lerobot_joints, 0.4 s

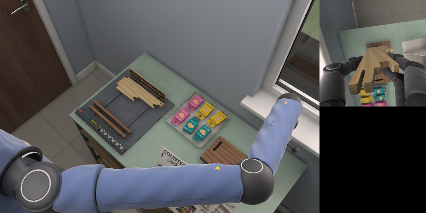R joints 102 62 -127 70 -71 10 -58, 745 -779 272, -6 -8 -99, -92 39 2, 41, tips 0 -34 176, 15 44 179, -15 16 173. Torso joints 903. Base. Camera 19 -694 1620, 43 31 -85, 52 -85 -4
{"j1.pos": 102.1, "j2.pos": 61.6, "j3.pos": -127.3, "j4.pos": 70.0, "j5.pos": -70.7, "j6.pos": 9.7, "j7.pos": -58.3, "grip.pos": 27, "thumb_x.pos": 0.0, "thumb_y.pos": -33.9, "thumb_z.pos": 176.1, "index_x.pos": 15.2, "index_y.pos": 43.5, "index_z.pos": 178.9, "middle_x.pos": -15.2, "middle_y.pos": 16.2, "middle_z.pos": 173.2, "t1.pos": 903.0, "forward.pos": 0.0, "left.pos": 0.0, "turn_left.pos": 0.0}

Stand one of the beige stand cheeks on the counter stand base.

{"j1.pos": 102.2, "j2.pos": 61.4, "j3.pos": -127.5, "j4.pos": 70.3, "j5.pos": -70.9, "j6.pos": 8.7, "j7.pos": -57.8, "grip.pos": 17, "thumb_x.pos": 0.0, "thumb_y.pos": -12.8, "thumb_z.pos": 170.0, "index_x.pos": 15.2, "index_y.pos": 10.6, "index_z.pos": 170.0, "middle_x.pos": -15.2, "middle_y.pos": 16.0, "middle_z.pos": 173.1, "t1.pos": 903.1, "forward.pos": 0.0, "left.pos": 0.0, "turn_left.pos": 0.0}
